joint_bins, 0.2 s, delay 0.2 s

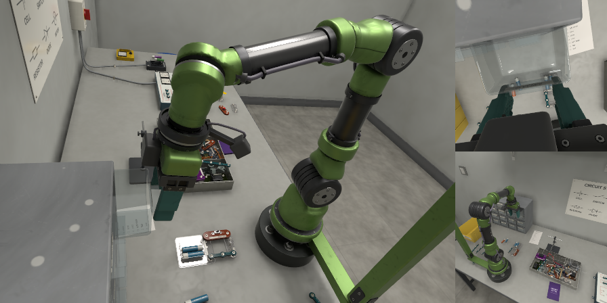R joints 4 -3 13 107 -24 80 -13, 348 54 264, 15 -1 -99, 0 -100 0, 55. Camera 399 370 622, -33 -72 -61, -94 27 19

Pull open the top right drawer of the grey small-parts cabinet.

127 114 127 140 130 130 126 138
